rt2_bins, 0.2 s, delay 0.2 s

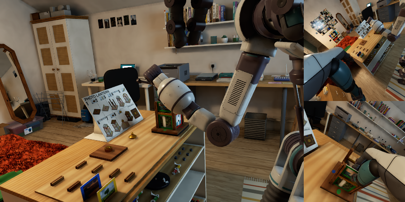R 463 -565 184, -3 -11 -99, -36 -93 11, 0, tips 22 50 153, 33 66 154, 9 67 153. L 247 454 572, 0 0 -100, -71 70 0, 119, tips 22 14 152, 30 -130 154, 6 -130 154. Base. Camera 294 758 568, 17 -95 -25, -98 -16 -8

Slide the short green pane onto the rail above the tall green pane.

0 128 129 128 128 127 128 255 128 128 128 128 128 128 128 128 128 128 128 128 128 128 128 0 128 128 128 128 128 128 128 128 128 128 128 128
